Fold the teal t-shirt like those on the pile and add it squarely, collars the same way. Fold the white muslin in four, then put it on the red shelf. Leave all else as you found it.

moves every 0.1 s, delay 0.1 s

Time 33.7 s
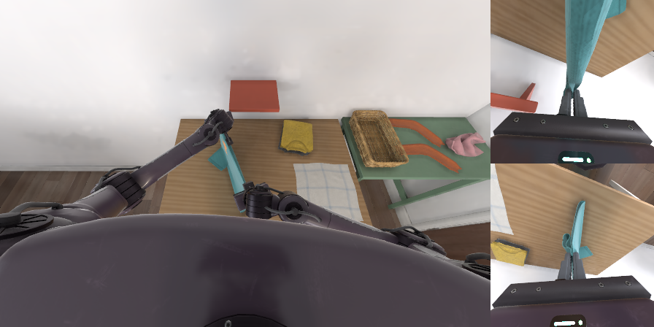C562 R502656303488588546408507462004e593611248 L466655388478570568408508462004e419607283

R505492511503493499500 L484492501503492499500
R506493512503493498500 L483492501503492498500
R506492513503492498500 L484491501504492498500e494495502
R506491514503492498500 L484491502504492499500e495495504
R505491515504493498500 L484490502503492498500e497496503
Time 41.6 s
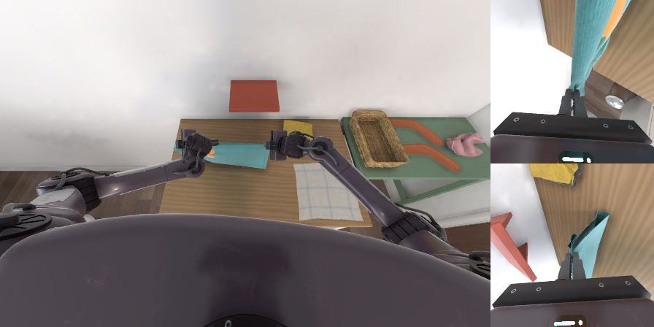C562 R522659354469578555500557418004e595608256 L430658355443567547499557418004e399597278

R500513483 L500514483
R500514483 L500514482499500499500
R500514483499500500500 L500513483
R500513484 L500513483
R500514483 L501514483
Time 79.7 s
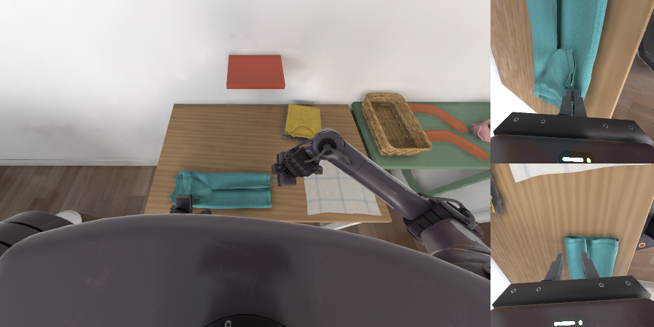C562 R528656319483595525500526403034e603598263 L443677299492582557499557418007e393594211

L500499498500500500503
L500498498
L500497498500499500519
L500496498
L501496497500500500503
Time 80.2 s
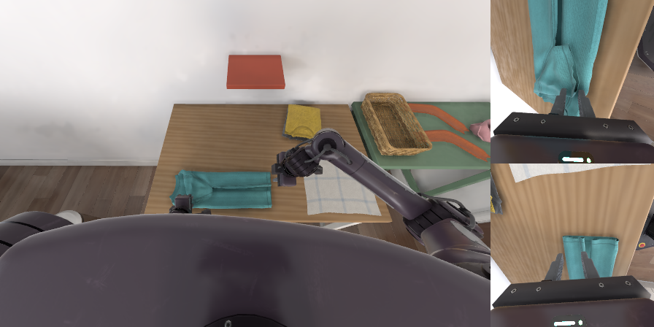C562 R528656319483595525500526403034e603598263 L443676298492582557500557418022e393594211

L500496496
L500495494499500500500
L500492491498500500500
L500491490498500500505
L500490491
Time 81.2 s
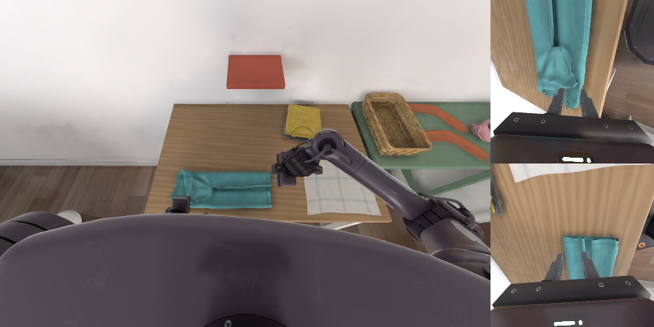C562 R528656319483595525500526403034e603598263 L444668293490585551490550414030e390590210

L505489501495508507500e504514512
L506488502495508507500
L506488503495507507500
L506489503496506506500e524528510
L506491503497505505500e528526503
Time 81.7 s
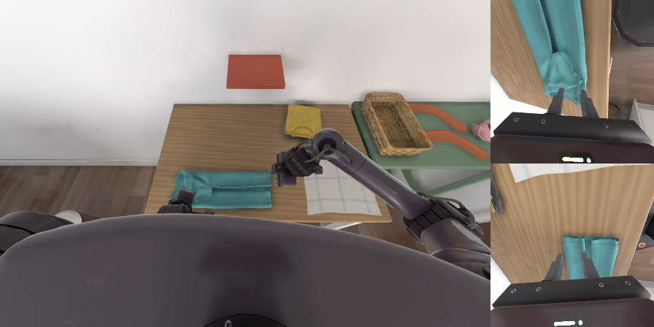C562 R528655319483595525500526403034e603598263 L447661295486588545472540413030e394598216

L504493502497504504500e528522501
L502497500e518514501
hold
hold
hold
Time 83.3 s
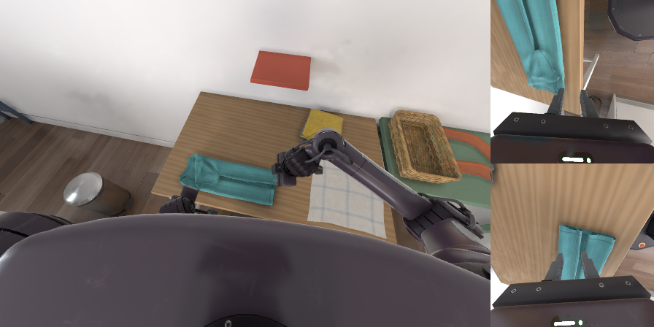C562 R528655319483595526500526403034e602598261 L448659296484589542466535413030e402607221

B488462571
B488464568
B489467563
B490472554
B492478544
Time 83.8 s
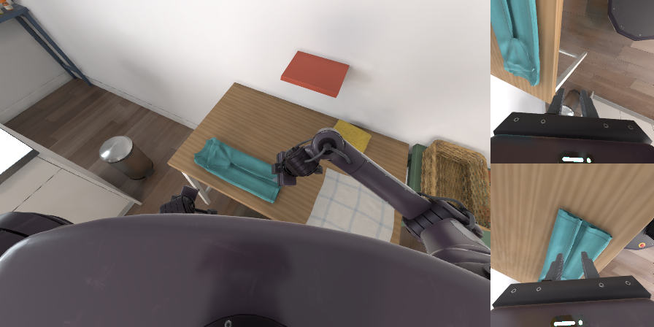C562 R528655319483595525500526403034e602598262 L448659296484589542466535413030e402607220

B494484532
B496490519
hold
hold
L498500499500501500500
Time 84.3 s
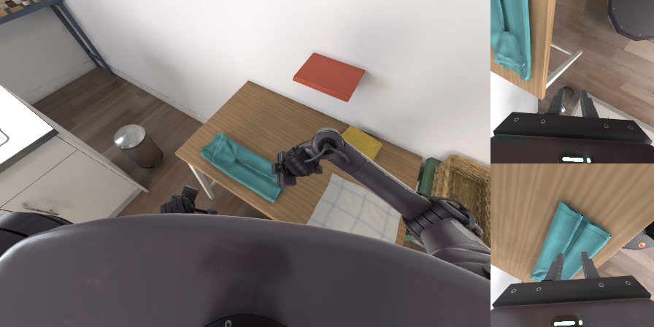C562 R528655319483595525500526403034e602598263 L448659296484589542466535413030e404607217

hold
hold
hold
L501499499
hold
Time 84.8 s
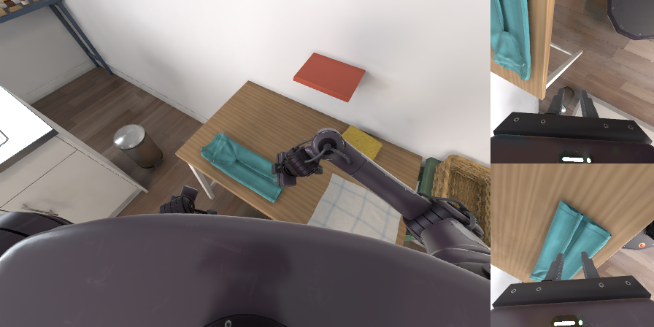C562 R528655319483595525500526403034e603598263 L448659295484589542465535413030e403607217

hold
hold
R498499501501501501500
R493496507503503502500
R486492516505508505500e490509500
R478488527507514508500e484515498
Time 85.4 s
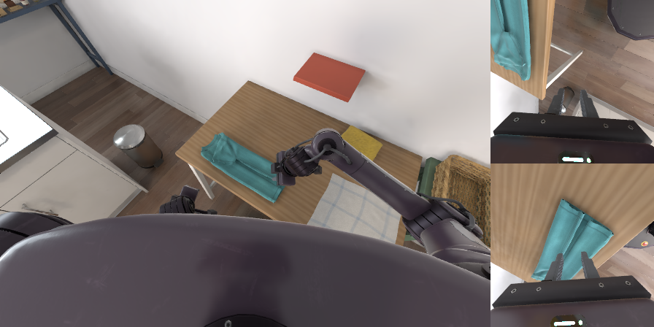C562 R527655320482594528497528404034e602598263 L448659295484589542465535413030e404607217

R475484535509519511500e479519496
R477480541510525513500e475522493
R485479544508532514500e470524491
R497481542505539515500e465525487
R511489534500544515500e461525483
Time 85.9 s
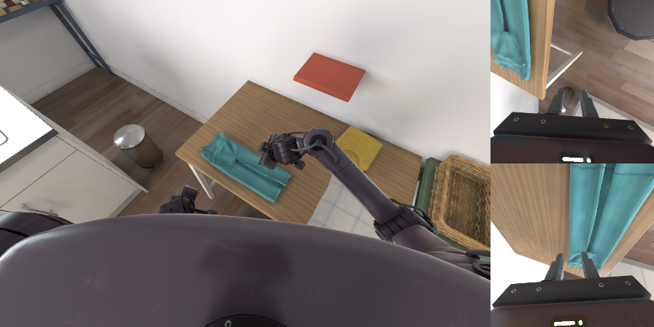C562 R516646341479584550452536420034e589609260 L448659295484589542465535413030e404607217

R524501521493548515500e458522480
R533514506487550514500e459518478
R538519493485546512500e466513477
R540518483485539511500
R539519476485534510500
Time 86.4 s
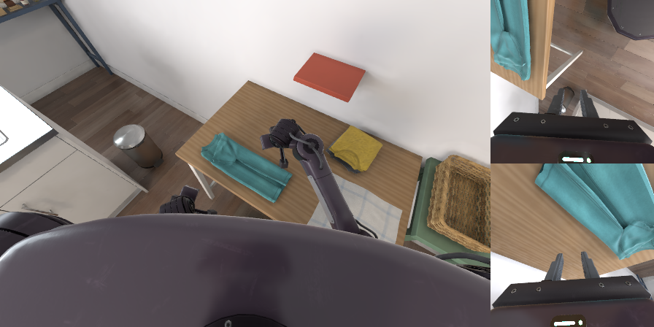C562 R529649350501590544401508487034e567621249 L448659295484589542465535413030e404607217

R535521470484531510500e482505481
R528522466484528510500e484503481
R520520465486524509500
R514516469488519507500
R509512476490514506500
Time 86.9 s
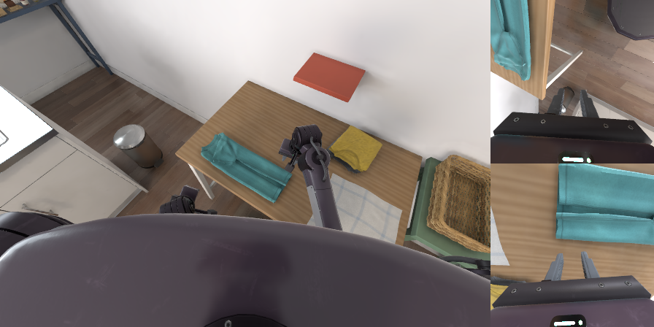C562 R545660334499599514410493542034e555624238 L448659296484589542465535413030e404607217

R505508484493509504500
R503503492e502501499
R502500496499501500500
hold
R500500499
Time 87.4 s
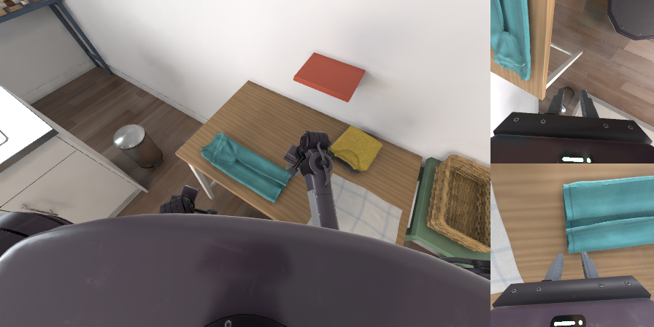C562 R548664327494600504417493556034e552624235 L448659296484589542465535413030e404607217

hold
L502500500
L507500502500503499500
L518501506500507499500
L530502511501512498500e506508512
L543501515501516497500e505509517
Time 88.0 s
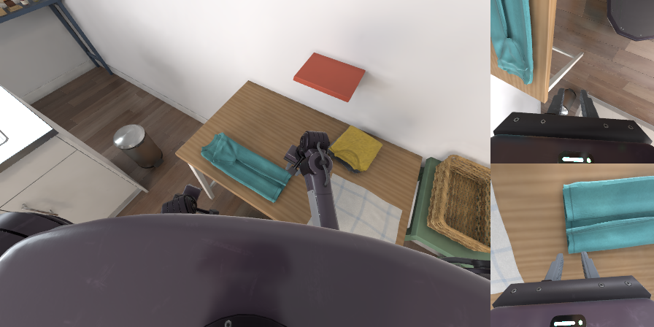C562 R548664327494600504417493556034e552624235 L452659297487589543461535415030e406608218

L553500516501521497500e509512521
L564499515502526498500e512514525
L570498512503529499500e513513529
R500499499 L574496508503532500500e515512532
L574495502503535503500e517511534
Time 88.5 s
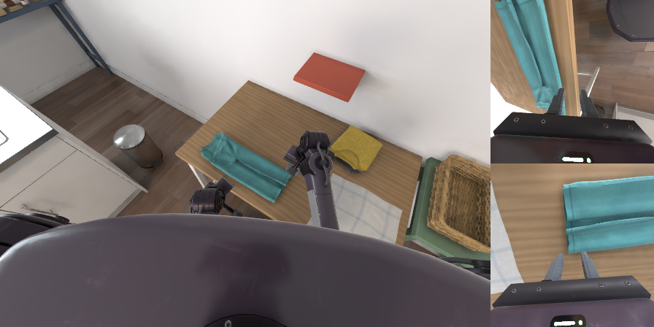C562 R548664327494600504417493556034e552624235 L482660306509588546431539440030e411615232

L571495497504536505500e518509535
L564497492505536508500e519506534
L555499488506535510500e519504533
L545501488507534512500e518501532
L534503489507531513500e517499530
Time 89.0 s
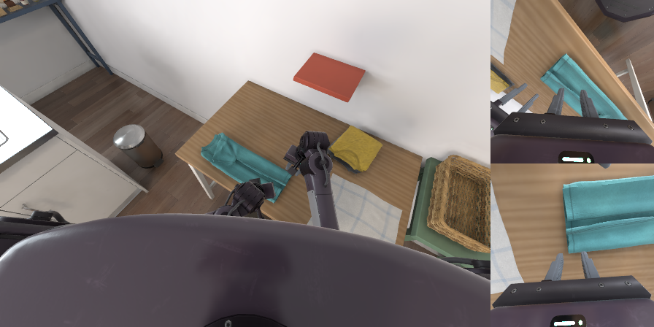C562 R548664326494600504417493556034e552624235 L518659304527587541404529499030e420619254

L524505491507527514500e515497526
L515506493508524513500e513496523
L509505496507519512500e510495519
L504504499505514510500e509496515
L502503500504510507500e506497509
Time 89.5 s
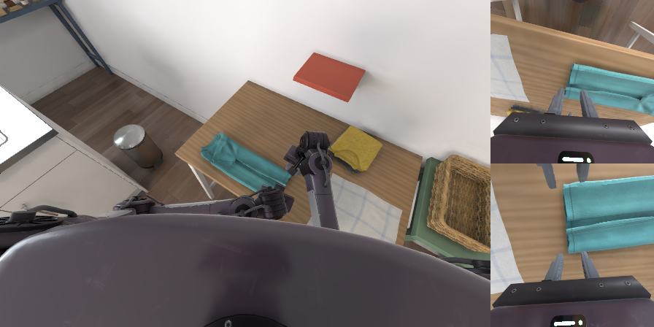C562 R548664326494600504417493556034e552624235 L530662301523588541412501548030e428617271

L500502500502505504500
L500500499
hold
hold
hold
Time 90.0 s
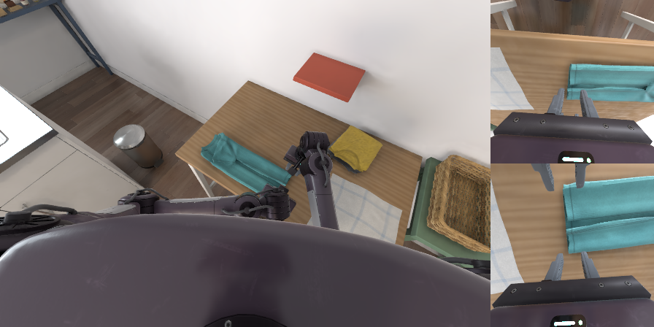C562 R548664326494600504417493556034e552624235 L531663301521588542417493556030e429616274

hold
hold
L499499499
hold
L499500499
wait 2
R499503499 L499503499
R499507500 L498507500
R499511501 L498511501501501500500
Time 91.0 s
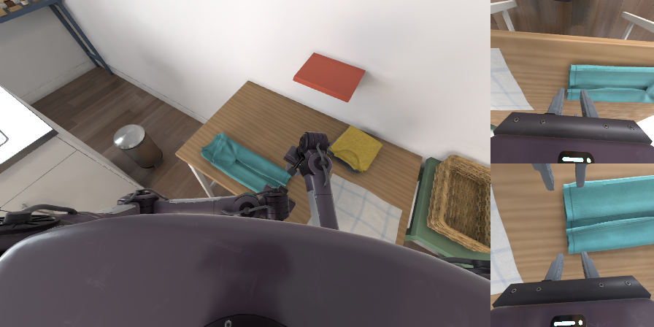C562 R548665326494600504417493556034e552624235 L531664301521588542417493556030e429616274

R499514501 L498515501501501500503
R498517501 L498517501
R498517501 L498517501
R498516501 L498516501
R498515501 L498515501
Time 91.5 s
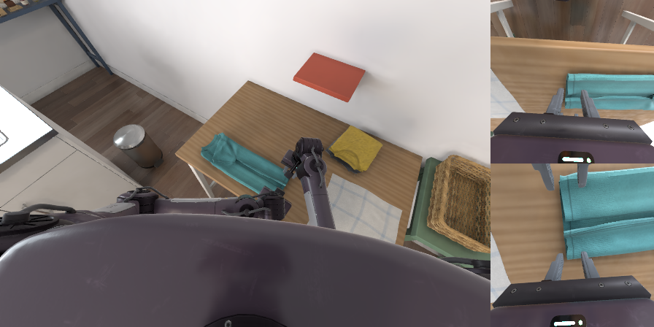C562 R547674327494600504417493556034e551624235 L530673302521588543418493556033e429615275

R498512501 L498512500
R499508500 L499509500
R500504499
hold
L499499499
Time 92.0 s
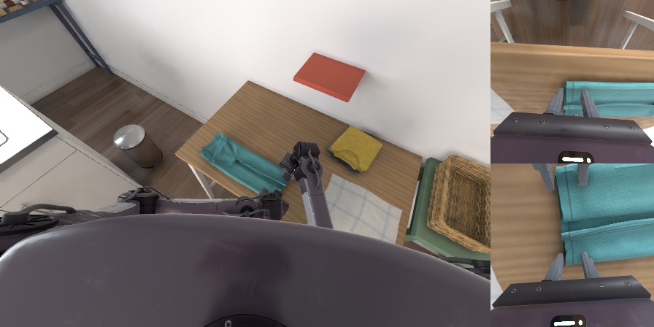C562 R547679328494600504417493556034e551624235 L529678303521588543418493556033e429615275

hold
L499500499
hold
R499502500501500501500 L500502499
R498507500502500502500 L499506500502500502500
R498509500501500502500 L499505500
R499506500 L500500499501500501500
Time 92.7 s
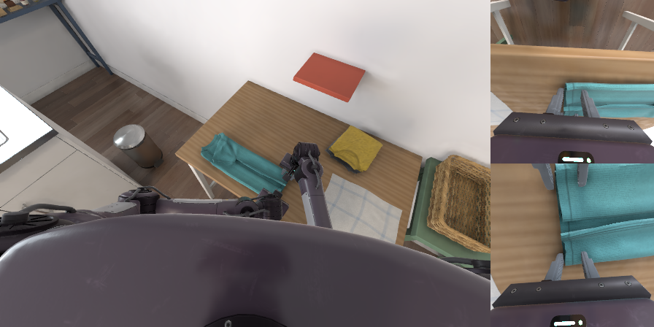C562 R546681328493600505417491556034e550624235 L529680303520588544418491556033e429615276

R499504499501500501500 L500499499
L500501499
R500503499500500500500 L500503499
L500503500
L500503500
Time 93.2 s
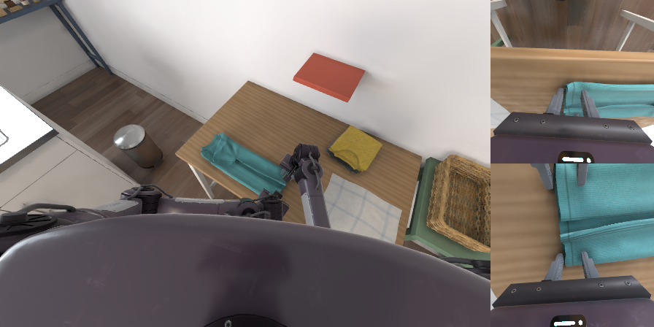C562 R546682329491599506418489556034e549623235 L529681303519588544418490556033e430615277

hold
R499502499500500500490 L499502500500500500493
R498502500500500500490 L498503500
R497503500 L497503501500500501490
R497502500 L496503502
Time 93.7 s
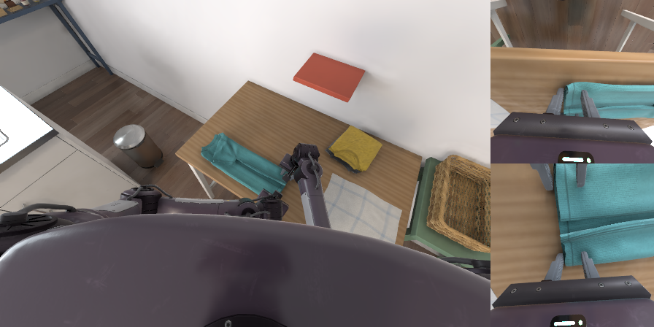C562 R546682329492599506418490556034e549623235 L529681304520587544418490556033e430615277

R497502501 L495503502
R497502501500500501490 L495503503500500501490
R497502501500500500490 L495503502500500501490
R497502501500500500490 L496503501500500500495
R496503501 L496503502500500500493
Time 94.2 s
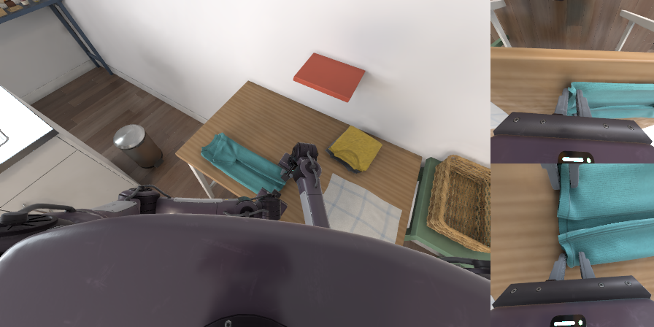C562 R545682330491599506418490556025e549623236 L528681305519588544418490556013e429614277

R496502501500500500492 L495503502500500501494
R497502500499500500492 L495503502
R498503500499500500492
R498503500500500500492
R499502499
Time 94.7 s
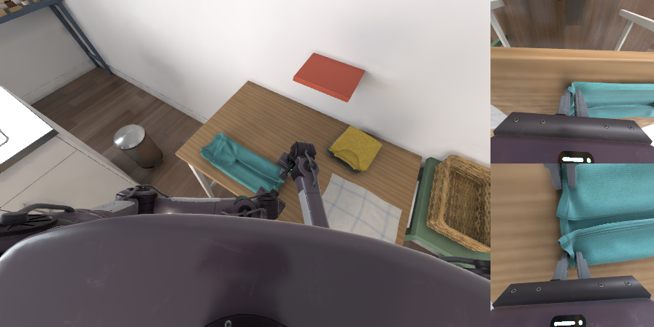C562 R543682331491599506418489556015e548623237 L526681306519587544418489556007e428614277

R500503498499500500495
R501504498499500500495
R501504497 L498504500
hold
hold
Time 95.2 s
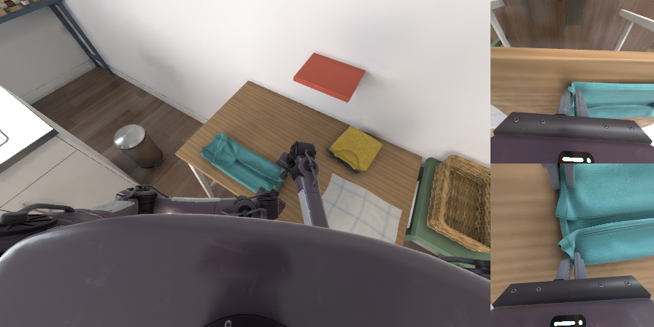C562 R543682331491599506418489555007e548623237 L527681306519587544418490556007e428614277

hold
R500500498499500499500 L498500500
R500496498 L497496500499500500500
R500491499499500499500 L497491501
R499486499499500498500 L497486501499499499500
R498483500499500498500 L497484501
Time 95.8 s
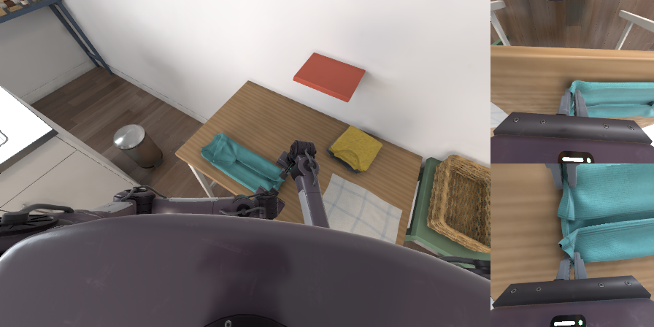C562 R543680330491600505417490556007e549623237 L526679306519588544418490556006e426614275

R497483501499501498500 L497483501500500499500
R496483501 L496483501499500499500
R497483501499500499500 L496484502499500499500
R497484501498500498500 L496484502499500498500
R497484502498500497500 L496484502499500498500
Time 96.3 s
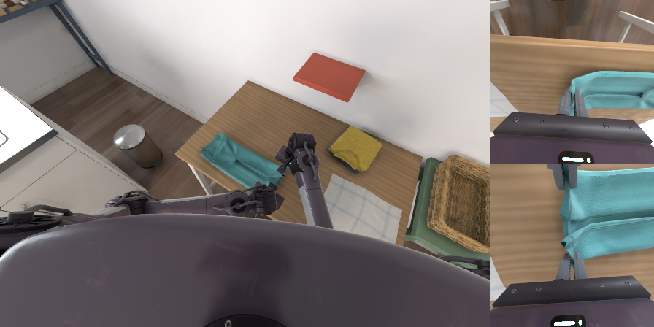C562 R541671331495600504418494556007e552623239 L524670307521588542417493556006e423615271

R496485503 L495485502498500498500
R495485502498500498500 L495485502498499497500
R494485502498500497500 L495485502499500497500
R494485503498500497500 L494486503499500498500
R494486503498500498500 L494487503498500498500
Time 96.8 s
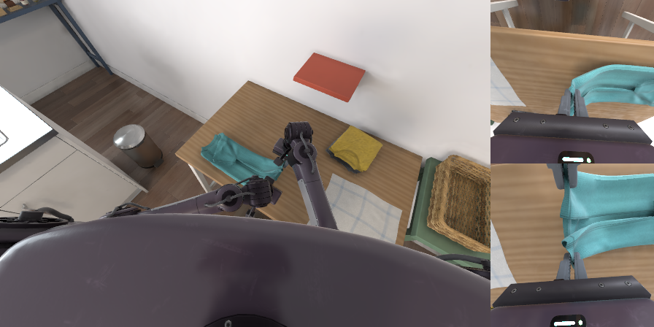C562 R539662333500600500417500556007e555623245 L521661308526588539417499556006e420617263

R495488503499500498500 L495488503498500498500
R496490502499500498500 L496491502499500498500
R496493501 L497493501
L498496500
hold
